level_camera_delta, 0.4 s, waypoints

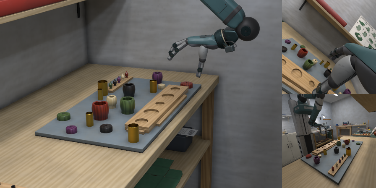R 139 425 1524, -46 88 13, -81 -47 34, 96, tips 15 -9 124, 24 101 125, 6 103 125. Base. Camera 623, -1 33 95, 100 2 0

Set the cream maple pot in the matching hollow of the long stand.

R419494531497499486461t500521501i500479500m500479500 B500500500
